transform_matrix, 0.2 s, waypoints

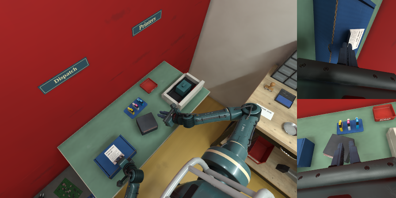R 455 -319 191, 81 9 -58, 11 -99 1, 14. L 465 36 99, 74 -1 -67, 67 0 74, 0. Base. Camera 192 82 1141, 35 -39 -85, -73 -68 0
right matrix: 0.576 0.114 0.809 0.455 0.073 -0.993 0.088 -0.319 0.814 0.009 -0.581 0.191; gripper: 0.014
left matrix: 0.006 0.669 0.743 0.465 1.000 -0.003 -0.006 0.036 -0.002 0.743 -0.669 0.099; gripper: 0.000
base: 0.000 0.000 0.000

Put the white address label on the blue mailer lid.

left matrix: 0.006 0.668 0.744 0.465 1.000 -0.002 -0.006 0.036 -0.002 0.744 -0.668 0.099; gripper: 0.012
